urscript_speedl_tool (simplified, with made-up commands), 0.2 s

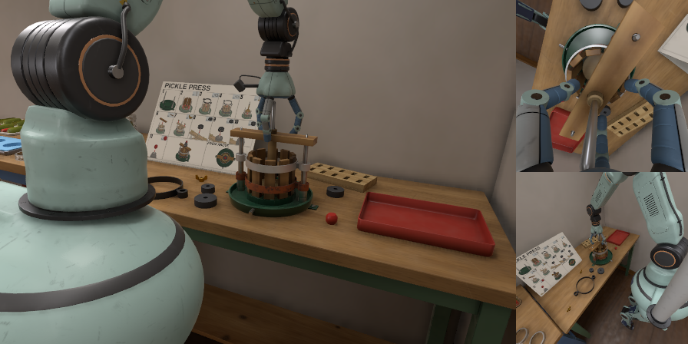R 46 185 849, 0 100 0, 40 0 92, 74, tips 0 -45 147, 39 23 147, -39 22 147. Base. Camera 366, 1 32 95, 100 -2 0

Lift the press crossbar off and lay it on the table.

speedl(in_tool([-0.005, -0.008, 0.005, 0.00, 0.00, 0.00]), a=5)
rq_move(135)
set_thumb([0.000, 0.030, 0.000])
set_index([-0.023, -0.015, 0.000])
set_middle([0.024, -0.015, 0.000])
set_base([0.000, 0.000, 0.00])
